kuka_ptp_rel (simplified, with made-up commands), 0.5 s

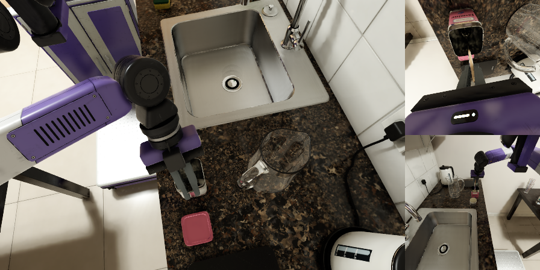R joints 1 101 -93 118 -114 91 -69, 710 381 1064, 53 12 -84, -14 99 5, 11. Torso joints 432. Camera 817 416 1565, -42 3 -91, 20 98 -6

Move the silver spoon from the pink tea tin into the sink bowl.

PTP_REL {A1 0.97, A2 6.42, A3 9.54, A4 -3.37, A5 9.63, A6 3.89, A7 -5.52}
GRIP(0.0)
